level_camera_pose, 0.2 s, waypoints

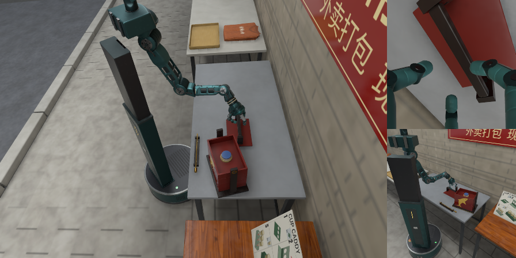R 192 1191 1080, 31 95 -1, -44 15 89, 59, tips 0 -38 152, 32 19 152, -33 19 152. Base. Camera 2121, -7 75 65, 100 10 0
R548798520531595499456515589059t500500500i500500500m500500500 B500500500

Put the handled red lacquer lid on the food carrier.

R548804520531595499456515589047t500503499i497498499m503498499
